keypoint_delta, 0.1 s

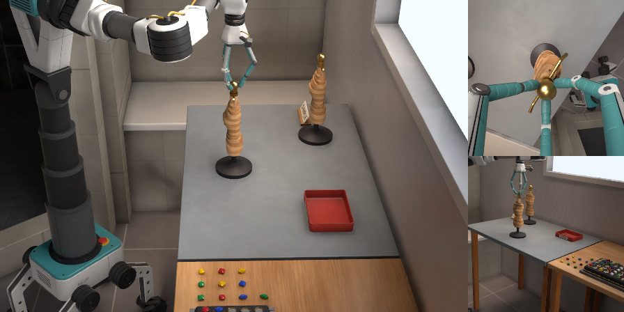R 1 969 1912, -1 100 0, -100 -1 0, 24, tips 0 -18 199, 17 9 199, -16 10 199. Base. Camera 1285, 0 54 84, 100 0 0

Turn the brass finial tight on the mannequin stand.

R499499500481501484519501516t500514495i481490493m516490494 B500500500
